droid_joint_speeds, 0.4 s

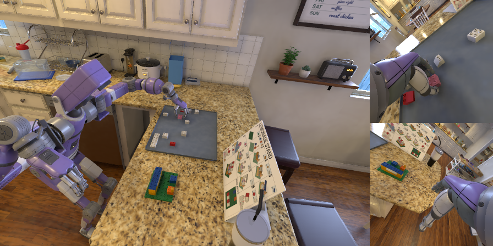R joints 140 81 -53 119 -84 107 -142, 382 -334 245, 0 0 -100, 100 0 0, 96, tips 15 -12 123, 21 106 124, 4 106 125, -13 107 122. L joints 119 87 -81 93 82 -60 14, 520 496 26, 0 0 -100, -100 -10 0, 39, tips 15 -20 124, 24 -74 126, 6 -74 125, -10 -40 66. Torso joints 340. Base. Camera 811 -610 782, -18 79 -58, 96 27 8

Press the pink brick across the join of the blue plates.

[0.00, 0.00, 0.00, 0.00, 0.00, 0.00, 0.00, 0.00, 0.000, 0.000, 0.000, 0.000, 0.000, 0.000, 0.000, 0.000, 0.000, 0.000, 0.000, 0.000, 0.00, 0.00, 0.00, 0.00, 0.00, 0.00, 0.00, 0.70, 0.000, -0.014, 0.000, 0.000, 0.012, 0.000, 0.000, 0.011, 0.000, 0.000, 0.000, 0.000, 0.000, 0.000, 0.000, 0.000]
